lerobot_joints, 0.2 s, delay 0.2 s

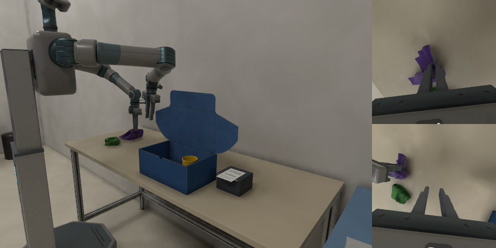R joints 88 28 -108 103 87 -60 66, 574 -55 204, 0 21 -98, 16 -96 -21, 31. L joints 80 28 -115 95 76 -64 -112, 580 164 78, 0 5 -100, -7 -100 -5, 9. Torso joints 876. Base. Camera -223 -1454 528, 60 76 -23, 78 -62 0
{"right_j1.pos": 88.2, "right_j2.pos": 27.9, "right_j3.pos": -108.4, "right_j4.pos": 103.1, "right_j5.pos": 86.8, "right_j6.pos": -59.6, "right_j7.pos": 66.2, "right_grip.pos": 24, "left_j1.pos": 79.8, "left_j2.pos": 28.4, "left_j3.pos": -115.4, "left_j4.pos": 94.6, "left_j5.pos": 75.9, "left_j6.pos": -63.8, "left_j7.pos": -111.7, "left_grip.pos": 7, "t1.pos": 876.0, "forward.pos": 0.0, "left.pos": 0.0, "turn_left.pos": 0.0}

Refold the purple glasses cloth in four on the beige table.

{"right_j1.pos": 87.6, "right_j2.pos": 32.1, "right_j3.pos": -109.8, "right_j4.pos": 104.8, "right_j5.pos": 85.8, "right_j6.pos": -58.5, "right_j7.pos": 65.2, "right_grip.pos": 24, "left_j1.pos": 75.9, "left_j2.pos": 19.6, "left_j3.pos": -116.1, "left_j4.pos": 86.7, "left_j5.pos": 74.5, "left_j6.pos": -65.2, "left_j7.pos": -108.8, "left_grip.pos": 5, "t1.pos": 880.2, "forward.pos": 0.0, "left.pos": 0.1, "turn_left.pos": 0.0}
